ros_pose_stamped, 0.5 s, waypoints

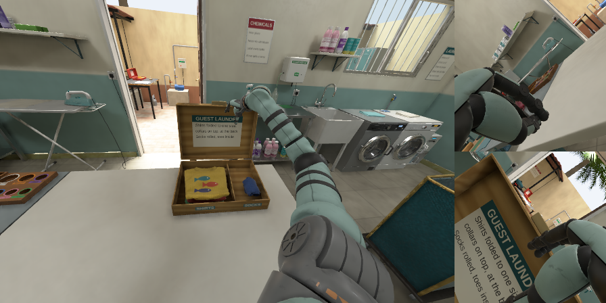R 534 -618 1189, 38 -22 -90, 89 -18 42, 69, tips 13 0 105, 17 82 106, 3 80 105. L 384 249 913, 56 -10 -82, -81 15 -57, 0, tips 12 -41 100, 21 -40 103, 2 -39 105. Base. Head -49 29. Camera 100 -69 1427, 53 -66 -53, -75 -66 7
right_pose: {position: {x: 0.5342, y: -0.6184, z: 1.1889}, orientation: {x: 0.764, y: 0.605, z: 0.081, w: 0.210}}
right_gripper: {position: 0.0692}
right_thumb: {thumb_x: 0.0129, thumb_y: -0.0004, thumb_z: 0.1050}
right_index: {index_x: 0.0173, index_y: 0.0822, index_z: 0.1064}
right_middle: {middle_x: 0.0034, middle_y: 0.0805, middle_z: 0.1053}
left_pose: {position: {x: 0.3840, y: 0.2486, z: 0.9134}, orientation: {x: -0.612, y: 0.732, z: -0.229, w: 0.192}}
left_gripper: {position: 0.0000}
left_thumb: {thumb_x: 0.0115, thumb_y: -0.0409, thumb_z: 0.1003}
left_index: {index_x: 0.0215, index_y: -0.0399, index_z: 0.1033}
left_middle: {middle_x: 0.0025, middle_y: -0.0393, middle_z: 0.1049}
base: {forward: 0.0000, left: 0.0000, turn_left: 0.000}
head: {pan: -0.852, tilt: 0.498}

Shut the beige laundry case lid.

right_pose: {position: {x: 0.6015, y: -0.6365, z: 1.2196}, orientation: {x: 0.824, y: 0.482, z: 0.120, w: 0.273}}
right_gripper: {position: 0.0632}
right_thumb: {thumb_x: 0.0125, thumb_y: 0.0053, thumb_z: 0.1059}
right_index: {index_x: 0.0171, index_y: 0.0822, index_z: 0.1061}
right_middle: {middle_x: 0.0034, middle_y: 0.0776, middle_z: 0.1053}
left_pose: {position: {x: 0.3838, y: 0.2485, z: 0.9136}, orientation: {x: -0.612, y: 0.732, z: -0.230, w: 0.191}}
left_thumb: {thumb_x: 0.0064, thumb_y: -0.0367, thumb_z: 0.1010}
left_index: {index_x: 0.0211, index_y: -0.0395, index_z: 0.1030}
left_middle: {middle_x: 0.0019, middle_y: -0.0412, middle_z: 0.1058}
head: {pan: -0.849, tilt: 0.499}
